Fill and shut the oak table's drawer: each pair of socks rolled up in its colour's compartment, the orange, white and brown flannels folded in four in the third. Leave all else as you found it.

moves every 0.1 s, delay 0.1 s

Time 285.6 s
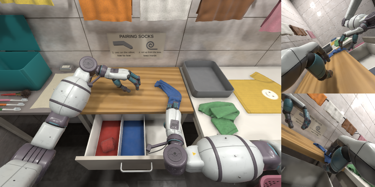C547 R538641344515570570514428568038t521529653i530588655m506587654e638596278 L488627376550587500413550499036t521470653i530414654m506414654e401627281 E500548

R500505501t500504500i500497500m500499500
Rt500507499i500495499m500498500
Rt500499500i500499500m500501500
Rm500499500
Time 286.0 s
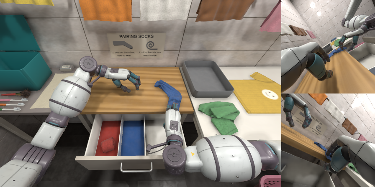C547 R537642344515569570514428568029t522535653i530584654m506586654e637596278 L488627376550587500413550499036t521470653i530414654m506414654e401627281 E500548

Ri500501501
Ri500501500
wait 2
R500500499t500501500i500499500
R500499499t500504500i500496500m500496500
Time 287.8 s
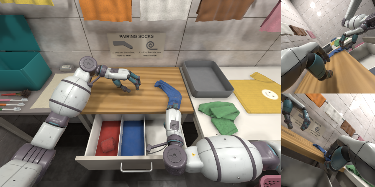C547 R538639344515567573514426566013t522541653i530574654m506576654e638596278 L488627376550587500413550499036t521470653i530414654m506414654e401627281 E500548

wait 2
Rt500504499
Rm500499500
Rt500502500i500498500
R500499501t500501500i500499500m500500501
R500497502t500500501
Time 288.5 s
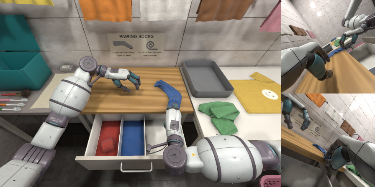C547 R538640344515567572514426566001t522549651i530569653m506572652e638596278 L488627376550587500413550499036t521470653i530414654m506414654e401627281 E500548

R501496502i500499500m500500501
R501497502t500499500
Rm500499500
R500499501
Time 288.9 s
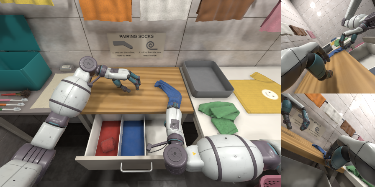C547 R538638345515567572514426566002t522548651i530569653m506572654e638596278 L488627376550587500413550499036t521470653i530414654m506414654e401627281 E500548

hold
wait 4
R500499501497500501500t500500501
R500498501494500501500e503493503
R501496501490500502500
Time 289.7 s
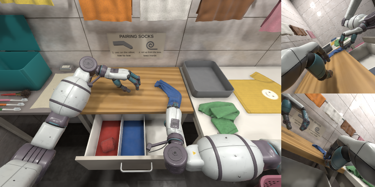C547 R538638345515569571514428568002t522547651i530568653m506571653e638594279 L488627376550587500413550499036t521470653i530414654m506414654e401627281 E500548

R501495501487500503500
R501494502485500503500
R501494502485499503500t500501500e507484504
R501495502485499503500e507483505
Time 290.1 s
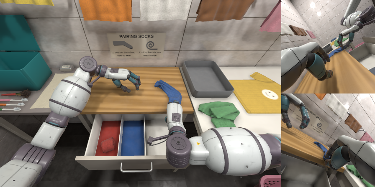C547 R538637345512582557517442580002t522548652i530568653m506571653e641589280 L488627376550586500414550499036t521470653i530414654m506414654e401627281 E500548

R501495502485500503500e506484504
R501494502485500503500m500499500e504486504
R501494503485500503500e504485505
R501496504485500503500
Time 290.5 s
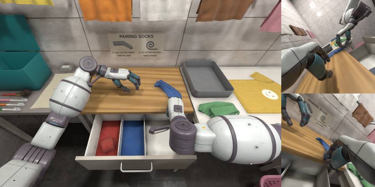C547 R538635345508592538519461590001t522548652i530568653m506571653e643583282 L488627376550587500414550499036t521470653i530414654m506414654e401627281 E500548

R502494506485501504500i500499500
R502495505485501504500
R501494505485500503500
R501495505485500503500
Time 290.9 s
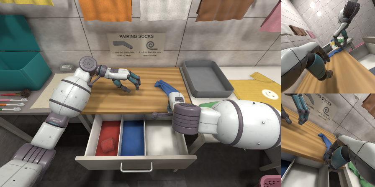C547 R539633346503599514521485597001t522548652i530568653m506570653e644578283 L488627376550587500413550499036t521470653i530414654m506414654e401627281 E500548

R501496506486500503500i500499500
R502496505486500503500e500487507
R502496505485501503500
R502495506485501504500t500501499m500499500
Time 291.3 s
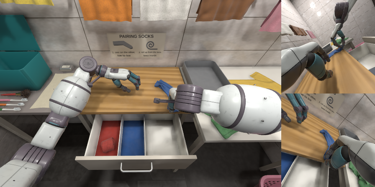C547 R539631347500600496522504598001t522548652i530568653m506570653e644573286 L488627376550587500413550499036t521470653i530414654m506414654e401627281 E500548

R501497506485500504500
R502497507485500503500
R502498508485501503500
R502498509486501504500
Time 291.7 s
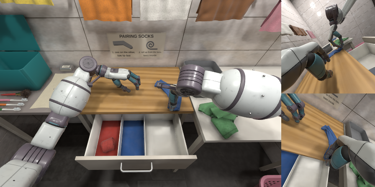C547 R539630349495596474522526594000t522548652i530568653m506569653e642571289 L488627376550587500413550499036t521470653i530414654m506414654e401627281 E500548

R502499508486501504500
R502499508486500503500
R502499508487500503500e493496509
R503499508490501502500
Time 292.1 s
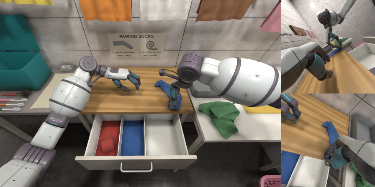C547 R540629352489588453520548585000t522548651i530568653m506569653e640571293 L488627376550587500413550499036t521470653i530414654m506414654e401627281 E500548

R503500508494501501500
R503501508500500500500
R502500508504500499500
R502500507505500499500
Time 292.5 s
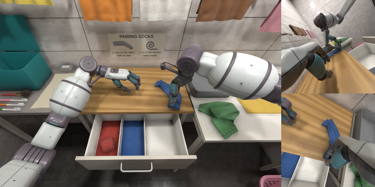C547 R541629355488586451521551584000t522548651i530568653m506569653e639570294 L488627376550587500413550499036t521470653i530414654m506414654e401627281 E500548

R501501505504500499500
R501501503503500499500
Rt500501500
hold
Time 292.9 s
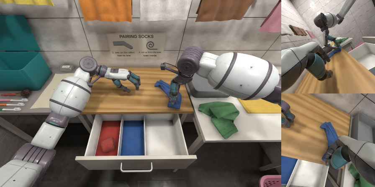C547 R542630357489588454521547586000t522548651i530568653m506569653e639570294 L488627376550587500413550499036t521470653i530414654m506414654e401627281 E500548

hold
hold
R500500501502500500500
R501501502504500499500
R501502503506500499500
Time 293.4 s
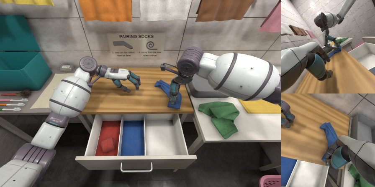C547 R542630357490590457521544587000t522548652i530568653m506569653e639570293 L488627376550586500414550499036t521470653i530414654m506414654e401627281 E500548

R500503503508500498500
R500503504509500498500
R500502504510500498500
R501502504511500497500
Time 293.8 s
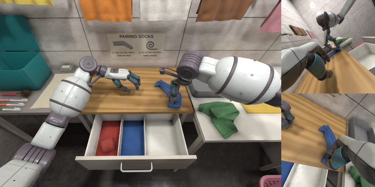C547 R542631360492595468522533592000t521548652i530568653m506569653e640571292 L488627376550586500414550499036t521470653i530414654m506414654e401627281 E500548

R501503503512500497500
R500504503513500497500e504501496
R500504502513500497500
R500503501514500497500
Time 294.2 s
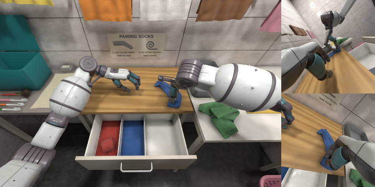C547 R542632361497599486523515596000t521548652i530568653m506569653e642572290 L488627376550587500413550499036t521470653i530414654m506414654e401627281 E500548

R500503500514500497500
R499505498514500496500
R499505498513500496500
R499504498511500497500
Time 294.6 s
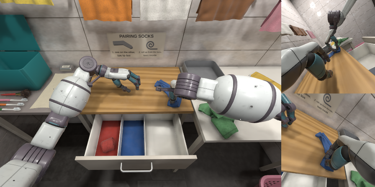C547 R542634362502600506523494597000t521548652i530568653m506569653e642575287 L488627376550586500414550499036t521470653i530414654m506414654e401627281 E500548

R500503499508500498500
R500503499504500499500
hold
R500501500
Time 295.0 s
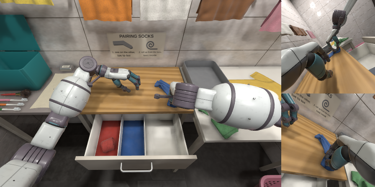C547 R542634362503599513523486596000t521548652i530568653m506569653e643577286 L488627376550587500414550499036t521470653i530414654m506414654e401627281 E500548

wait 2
R500501501501500500500t500499500i500501500m500502500
R501501502t500495501i500504501m500504501
R501501503502500500500t500493502i500507501m500506501
R501500503t500493502
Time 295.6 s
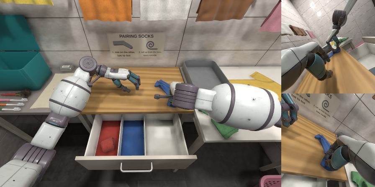C547 R543634363504599515523484596009t521544653i530573654m506574654e643577286 L488627376550587500413550499036t521470653i530414654m506414654e401627281 E500548

R501501503502500499500t500494501e500497501
R501501503t501495501
Rt500495501
hold
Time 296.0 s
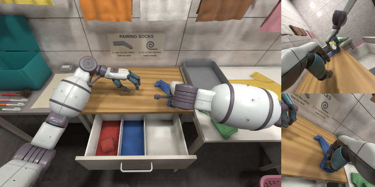C547 R543634364504599516523483596014t521541653i530575654m506575654e643576287 L488627376550587500414550499036t521470653i530414654m506414654e401627281 E500548

hold
R500501500505500499500t501495500i500502500m500502500
R500500499510500498500
R500500498512500497500t501493500i500504500m500503500
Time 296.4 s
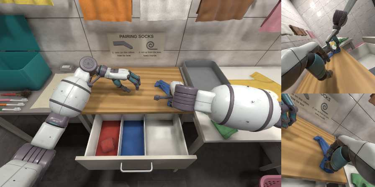C547 R543634364506597523523477594018t521538653i530577654m506577654e643577286 L488627376550586500414550499036t521470653i530414654m506414654e401627281 E500548

R499500497512500497500i500502500
R499500498512500497500t500493501i500504500m500504500
R499500498512500497500
R499500498512500497500t500493501i500504500m500504500e498507498
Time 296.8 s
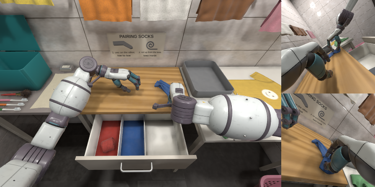C547 R543633364510592539521460589027t521534653i530581654m506581654e642581284 L488627376550586500414550499036t521470653i530414654m506414654e401627281 E500548

R500499497512501497500i500502500
R499500497512501497500
R499501496512500497500t501497500m499500500
R499502495512500497500m500499500
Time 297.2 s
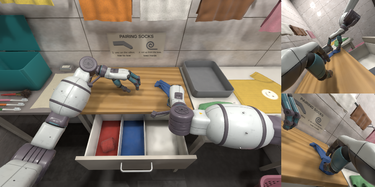C547 R543631363513583554520445581031t521531653i530583654m506583654e641584283 L488627376550586500414550499036t521470653i530414654m506414654e401627281 E500548

R499502495512500497500t500501500i500499500m500499500
R498502496512500497500t500504500i500498500e496509500
R498502496512500497500t500501500i500499500m500499500e495508500
R499501496512500497500m499500500e495509499
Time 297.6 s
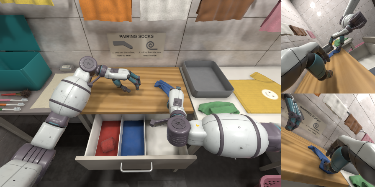C547 R542631362516573567517431571026t522535653i530581654m506582654e640588282 L488627376550587500413550499036t521470653i530414654m506414654e401627281 E500548

R499501496512500497500t500503499i500497499m500498499e496510498
R499502497t500500501i499500500m500499500e497507499
R500501499503500499500t500502500i500499500e498503500
Rt500506499i500496499m500498500
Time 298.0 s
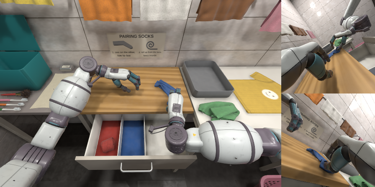C547 R542631361518564574515423563024t522536653i530580654m506581654e639590281 L488627376550587500413550499036t521470653i530414654m506414654e401627281 E500548

Rt500499500i500501500m500501500
hold
hold
Rt500497501
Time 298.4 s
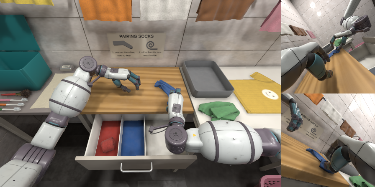C547 R542631361518564574515423563025t522536653i530581654m506582654e639590281 L488627376550587500413550499036t521470653i530414654m506414654e401627281 E500548

R500501501
hold
Rt500498500
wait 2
R501498501497500501500t500499500i500501500
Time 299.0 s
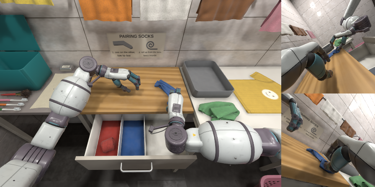C547 R542631361518565574515424563026t522535653i529581654m506582654e639590281 L488627376550587500413550499036t521470653i530414654m506414654e401627281 E500548

R501495501494500502500t500503500i500499500m500499500
R501493501493500502500t500500501i500500501
R500494500494500501500t499500500i500501500m500500501
R500497500496500501500t500505499i500496499m500498500
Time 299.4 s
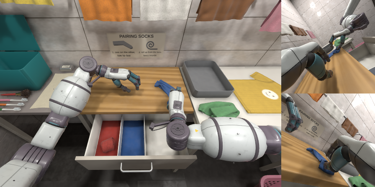C547 R542629361517571568517430569025t521536653i529581655m506581654e640588281 L488627376550586500414550499036t521470653i530414654m506414654e401627281 E500548

Rt500501500i500498500m500499500
Rt500503500i500498500
Rt501507498i500496499m500498499
Rt500498500i501500500m500499500
hold
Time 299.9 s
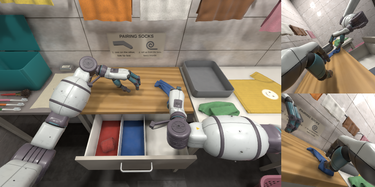C547 R542629361516572567517431570016t522542652i529577654m506579654e640588281 L488627376550587500413550499036t521470653i530414654m506414654e401627281 E500548

Ri500502501
hold
hold
hold
R499498499497500500500
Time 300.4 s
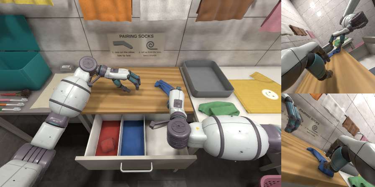C547 R542629361516572567517431570022t521536653i530579655m506579654e640588281 L488627376550587500413550499036t521470653i530414654m506414654e401627281 E500548

R499495497494500501500
R499494496493500502500
R499495496494500502500
R499497497496500501500e501494503
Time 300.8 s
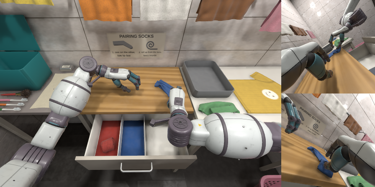C547 R542627359515578561519437576022t521536653i530579655m506579654e641586282 L488627376550586500414550499036t521470653i530414654m506414654e401627281 E500548

hold
hold
hold
R501501503496500501500t500501500
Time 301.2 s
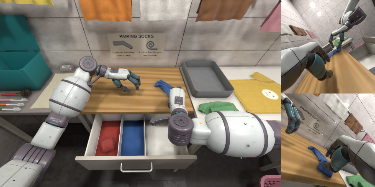C547 R542627359515579559519439577022t521536653i530579655m506579654e641585282 L488627376550587500413550499036t521470653i530414654m506414654e401627281 E500548

R501504505491501502500
R501505506489501503500
R501504506489501503500
R502504506489501503500i500499500m500499500
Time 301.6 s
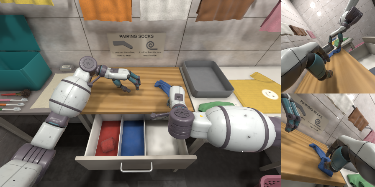C547 R542629360513587548522450584021t521537653i530579655m506579654e642583283 L488627376550587500413550499036t521470653i530414654m506414654e401627281 E500548

R502504506489500503500t500501500i500498500m500498500
R502505505489500503500t500502500m500499500e501491504
R501504504488501503500t501507499i500496499m500498500e501490505
R501505504487501503500t500502500i500499500e500492505
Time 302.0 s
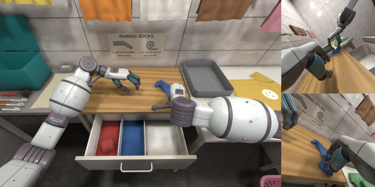C547 R543632362509595531525468592015t522541653i530576654m506577654e642580285 L488627376550587500413550500036t521470653i530414654m506414654e401627281 E500548

R501505504487501504500t500502499i500497499e500494504
R501506504488501504500t499498500i500500501m500499500e500495503
R502505504488500503500t500501500i500499500e500494504
R501504504488500503500t501506499i500496499m500498499e500494504
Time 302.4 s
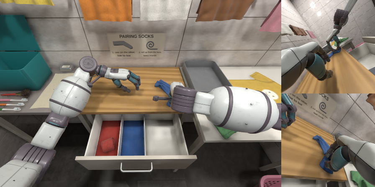C547 R543634363505599515527484595014t521541652i530575655m506576654e642578287 L488627376550586500414550500036t521470653i530414654m506414654e401627282 E500548

R501504503487500504500t500498501i500499500m500499500e499495504
R501502503487500504500t500497501e499494504
R502504503488500503500t500501500i500498500m500499500
R500502501493500502500t500498501i500501500m500500501
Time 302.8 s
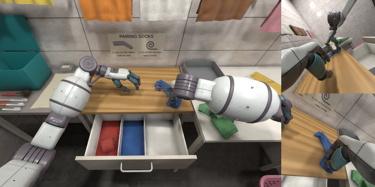C547 R543635363499600496527504596009t522544652i530573654m506575654e641575288 L488627376550587500413550499036t521470653i530414654m506414654e401627281 E500548

R500502500t499497501
Rt499496501
Rt499496501
hold
Rt500497501m500500499
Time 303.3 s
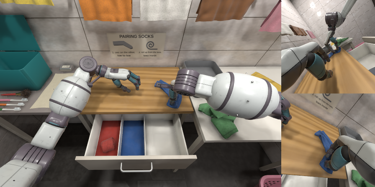C547 R543635363499600495527505596012t521541653i530574654m506574655e641575289 L488627376550587500413550499036t521470653i530414654m506414654e401627281 E500548

R499502497500497500500t500497501
R498502495500493500500m500501500
R498502493500491500500
R498502491500492500500
R498502491500492500500
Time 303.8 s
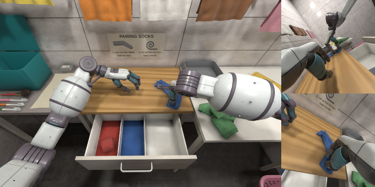C547 R542635361499600494517506598014t521541654i530574654m506575654e643574287 L488627376550586500414550499036t521470653i530414654m506414654e401627281 E500548

R499502491500492500500
R498502490500491500500
R498502490500492500500
R499502494500495501500t500499500
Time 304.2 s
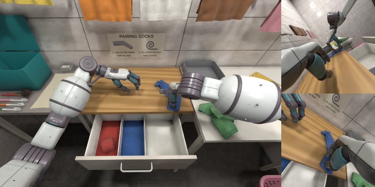C547 R541635358500600494506506600014t521541654i530574654m506575654e646573284 L488627376550586500414550499036t521470653i530414654m506414654e401627281 E500548

hold
hold
hold
R500501498506499499500t500498500i500501500e503499496
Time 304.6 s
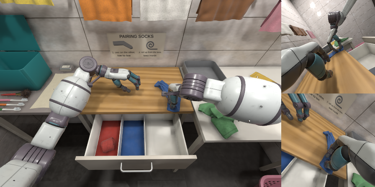C547 R541635357500600494503506600013t521541653i530575654m506575654e646573283 L488627376550586500414550499036t521470653i530414654m506414654e401627281 E500548

R500500496511499499500t500497500m500501500
R500499495513499500500m500502501
R500500495513499500500i500501500
R500500496513499500500t500497501i500501500m500501500
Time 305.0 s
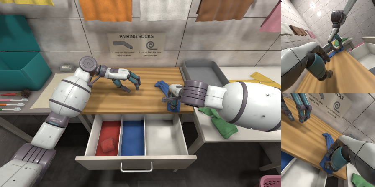C547 R541635356500599510502490599016t521540653i530576654m506576655e648574279 L488627376550586500414550499036t521470653i530414654m506414654e401627281 E500548

R500499496513499500500t500497501i500502500
R500499496514499500500t500496501i500501500
R500500495514499500500m500501500
R500500494514498500500e505506487
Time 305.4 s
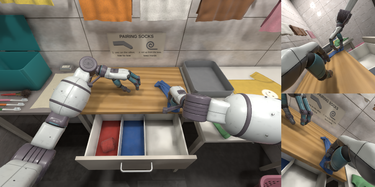C547 R541634355500597526500474597018t521539653i530577654m506577654e650578274 L488627376550586500414550499036t521470653i530414654m506414654e401627281 E500548

R500500494515498500500e505506487
R500500494515498500500
R500501494515499500500
R500500494515499501500
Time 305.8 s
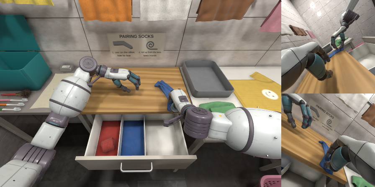C547 R541633354499589545498455589018t521538653i530577654m506578655e652580269 L488627376550586500414550499036t521470653i530414654m506414654e401627281 E500548

R500501493515498501500t500499500
R500501493515498501500t500500501m500499500
R500501494514498500500t500501500i500499500
R500501494514498500500t500503499i500498499m500498499e501507491
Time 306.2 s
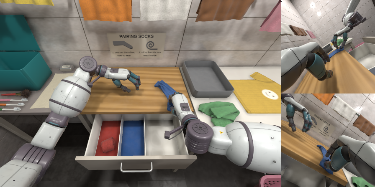C547 R541633352497579562497438578017t522540654i530577654m506577655e653585263 L488627376550586500414550499036t521470653i530414654m506414654e401627281 E500548

R500501494514498501500t500501500i500499500m500498500
R500502494514499501500t500502500m500499500
R500502494513499501500t500506499i500497500m500499500
R499501496508499501500t500499500i500501500
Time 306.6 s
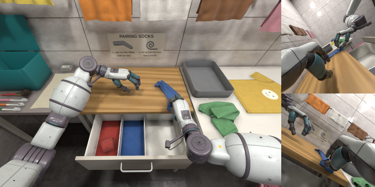C547 R541633350496566575496425566013t522542653i530576654m506575654e653588260 L488627376550586500414550499036t521470653i530414654m506414654e401627281 E500548

Rt499497500i500500501
Ri500501500
hold
hold
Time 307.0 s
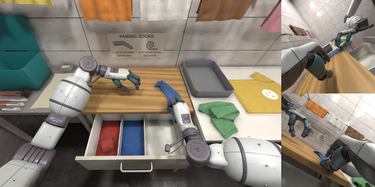C547 R541633350495562578496422562013t521541653i530575654m506575654e653589259 L488627376550587500413550499036t521470653i530414654m506414654e401627281 E500548

hold
R500500499501499500500t500502500i500498500m500497500
R500501498502498500500t500503500i500497500m500496500
R501502497503498500500t500503500i500496500m500496500
R501502497503499500500t500503500i500496500m500495500
